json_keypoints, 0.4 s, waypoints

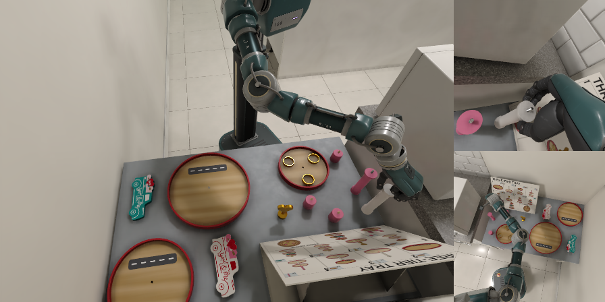R 746 -68 940, 1 0 -100, 88 47 1, 32, tips 15 22 124, 24 69 125, 6 68 125, -10 40 58, -21 40 52. Base. Camera 791 -610 1579, -51 27 -81, 50 87 -3
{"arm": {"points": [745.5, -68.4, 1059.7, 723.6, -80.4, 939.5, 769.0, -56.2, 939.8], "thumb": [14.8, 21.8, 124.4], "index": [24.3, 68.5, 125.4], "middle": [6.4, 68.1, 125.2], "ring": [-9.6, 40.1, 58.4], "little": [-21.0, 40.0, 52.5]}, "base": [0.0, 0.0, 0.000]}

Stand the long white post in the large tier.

{"arm": {"points": [736.8, -82.2, 1063.5, 721.6, -91.5, 943.4, 753.0, -72.6, 943.5], "thumb": [15.9, 34.7, 121.8], "index": [22.5, 60.7, 123.7], "middle": [6.2, 63.5, 123.6], "ring": [-10.6, 41.7, 56.2], "little": [-20.6, 40.2, 51.7]}, "base": [0.0, 0.1, 0.000]}
